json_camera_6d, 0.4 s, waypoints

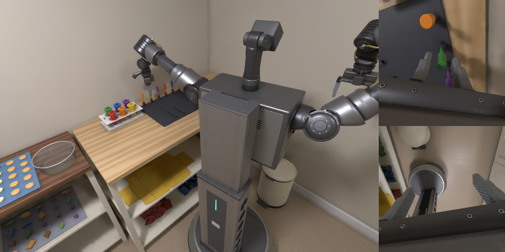R 717 -128 911, 7 81 59, 77 33 -54, 110. L -286 -253 1479, 7 80 59, -21 -57 80, 37. Base. Camera 754, -7 -81 -59
{"right": {"position": [0.717, -0.128, 0.911], "rotation": [0.629, -0.492, 0.602, 0.774, 0.331, -0.540], "gripper": 0.110}, "left": {"position": [-0.286, -0.253, 1.479], "rotation": [-0.976, 0.180, -0.127, -0.208, -0.568, 0.796], "gripper": 0.037}, "base": [0.000, 0.000, 0.000]}

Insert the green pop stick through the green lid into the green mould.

{"right": {"position": [0.717, -0.127, 0.911], "rotation": [0.629, -0.492, 0.602, 0.774, 0.331, -0.540], "gripper": 0.110}, "left": {"position": [-0.286, -0.253, 1.479], "rotation": [-0.976, 0.179, -0.127, -0.208, -0.569, 0.796], "gripper": 0.011}, "base": [0.000, 0.000, 0.000]}
